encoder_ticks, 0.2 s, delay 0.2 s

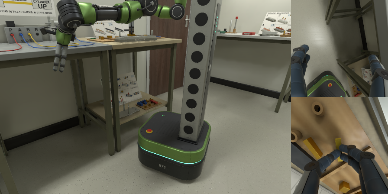R joints -15 0 111 -37 -93 -119, 481 -183 906, 0 -1 -100, -59 81 -1, 0, tips 0 -6 146, 12 8 147, -12 8 147. L joints 68 7 80 61 -91 65, 387 587 823, 44 6 -90, 72 -62 31, 126, tips 0 75 145, 12 -74 147, -12 -74 147. Torso joints 679. Base. Camera -309 1108 974, 42 -82 -39, -89 -46 1
1877,2043,3309,1624,992,698,0,0,-6,146,12,8,147,-12,8,147,2827,2132,2961,2740,1012,2793,126,0,75,145,12,-74,147,-12,-74,147,679,0,0,2048

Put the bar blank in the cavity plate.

1833,1862,3536,1624,1117,677,0,0,4,141,12,-2,143,-12,-1,144,2828,2132,2962,2740,1011,2793,126,0,75,145,12,-74,147,-12,-74,147,679,0,0,2048
